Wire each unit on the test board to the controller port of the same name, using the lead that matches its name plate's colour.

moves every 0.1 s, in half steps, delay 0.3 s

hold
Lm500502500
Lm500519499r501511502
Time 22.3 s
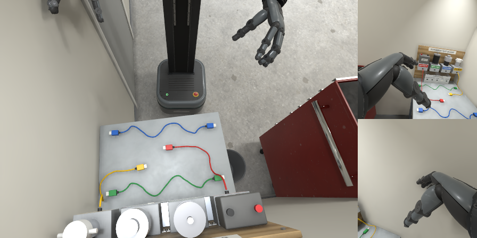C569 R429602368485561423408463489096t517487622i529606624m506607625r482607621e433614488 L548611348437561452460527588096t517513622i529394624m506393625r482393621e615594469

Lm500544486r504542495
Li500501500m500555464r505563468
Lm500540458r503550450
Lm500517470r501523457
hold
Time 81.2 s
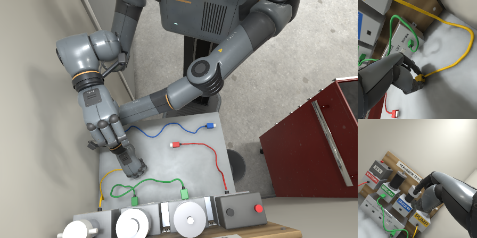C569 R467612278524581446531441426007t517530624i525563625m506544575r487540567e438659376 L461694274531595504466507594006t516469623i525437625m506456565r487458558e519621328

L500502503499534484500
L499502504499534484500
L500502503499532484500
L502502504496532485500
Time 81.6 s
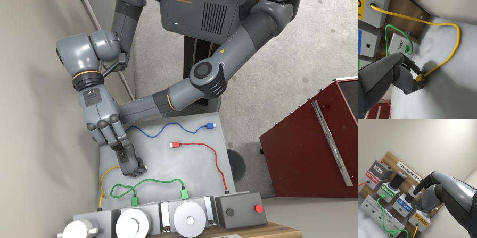C569 R467612278524581446531441426007t517530624i525563625m506544575r487540567e438659376 L461694274542590495491509599007t517469624i525437625m506456566r487458558e522620324

L502504504495532484500
L502502504495532484500
L502502504493534485500
L502502504492534487500
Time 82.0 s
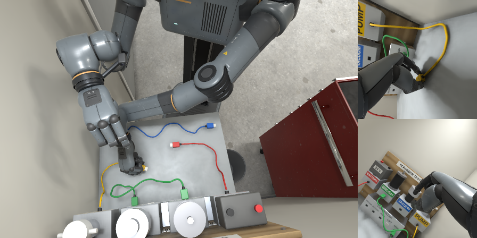C569 R467612278524581446531441426007t517530624i525563625m506544575r487540567e438659376 L462694275550584481517512598007t517469624i525437626m506456566r487458558e525619321

L503502502492532487500t501495499i500506498m500500501r500500501
L503502502492532487500t501496499i500505498m500500502r500500502
L505504504491528489500m500500502
L503502502491524491500t500496499m500500502
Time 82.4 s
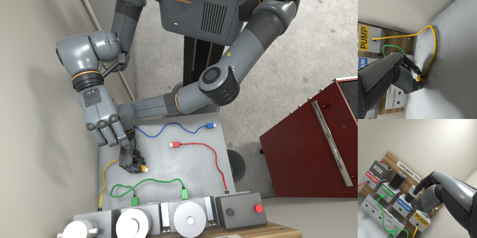C569 R467612278524581446531441426007t517530624i525563625m506544575r487540567e438659376 L462694275553577463542514590007t517469624i525437626m506456566r487458558e528616318

L502502501496514495500
L502502501498504499500
hold
hold
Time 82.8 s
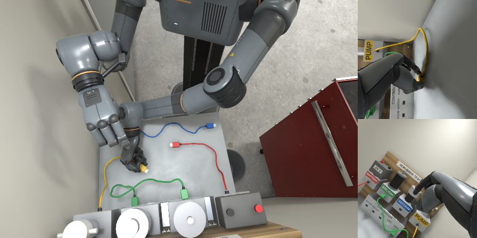C569 R467612278524581446531441426007t517530624i525563625m506544575r487540567e438659376 L463695275550570449560515578007t517469624i525437625m506456568r487458560e531614316

hold
hold
L498486499t501495499i500506499
L498468499t501488496i499513496
L500448493500504500500t502478492i498522491m500500499
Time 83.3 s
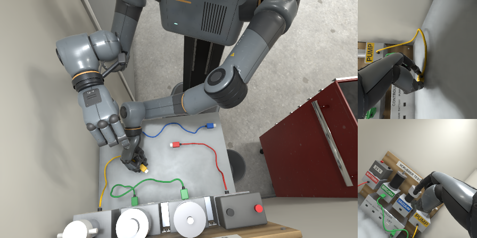C569 R467612278524581446531441426007t517530624i525563625m506544575r487540567e438659376 L463695275549570448560515578007t517469624i525437625m506456568r487458560e531614316

L505434486503510500500t502481494i498519493m500500497r500500498
L516432475506518499500t503487496i499514495e546436467
L528440468508526499500t505487497i499514495m500500497r500499497e563430464
L538456468510530500500m500499498e579438466
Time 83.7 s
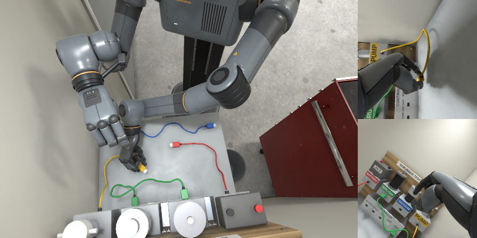C569 R467612278524581446531441426007t517530624i525563625m506544575r487540567e438659376 L463687274548570447562515577004t515468623i525438625m506456568r487458560e535607312

L543470472509532501500t505485495i499516494m500499498e580450474
L546480474508532503500t505482494i499519493
L548488475506532505500t505485495i499516494r500500499
L549492474504532505500
